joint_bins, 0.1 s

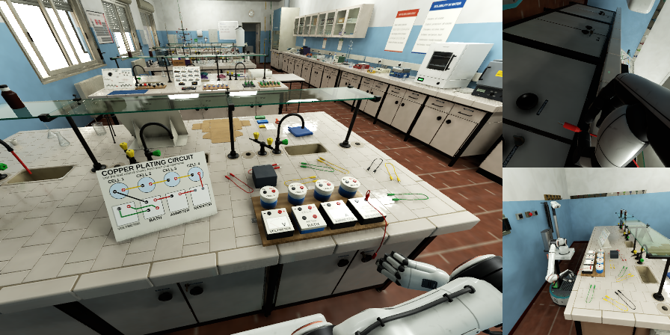R joints 85 66 73 11 122 99, 338 -502 813, 91 1 -41, 2 100 6, 6, tips 24 47 155, 25 87 157, 9 62 105, -14 57 94, -30 55 84. Torso joints 516. Base. Camera 26 137 1599, 80 -15 -58, -18 -98 0

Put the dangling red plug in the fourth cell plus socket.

125 130 128 132 123 129 13 128 128 128 128 128 128 128 128 128 128 128 128 128 128 128 128 128 128 128
